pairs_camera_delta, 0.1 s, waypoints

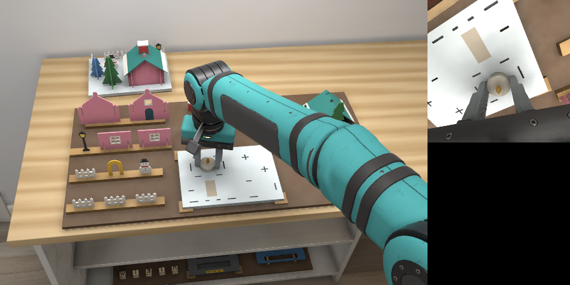R -14 44 1060, -3 68 73, -99 -12 7, 34. Camera 841, 3 -68 -73

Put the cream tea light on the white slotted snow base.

position x=+0 y=-1 z=-1 rotation rx=-0.2 ry=+0.4 rz=+0.4 grip=+10
